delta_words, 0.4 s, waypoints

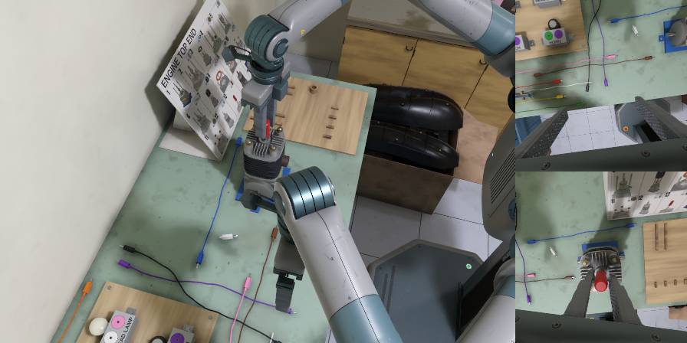R 20 857 735, 0 100 0, 52 0 86, 31. L 66 823 358, 0 100 0, 28 0 96, 128. Base. Camera 1924, 0 82 58, 100 0 0

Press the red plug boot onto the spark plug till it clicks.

R right 25 up 52 away 16 open 13 L down 1 B500500500
